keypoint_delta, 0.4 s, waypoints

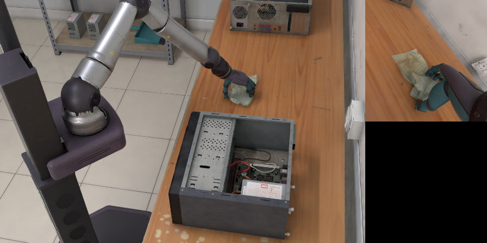R 134 1237 1440, -1 100 0, 97 1 23, 81, tips 15 1 124, 21 95 126, 4 100 125, -13 94 122, -27 94 107. Camera 1252, -5 69 72, 100 7 0

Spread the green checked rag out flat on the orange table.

R491502498484498496512500503t500491500i500512498m500509500r500508500l500506498
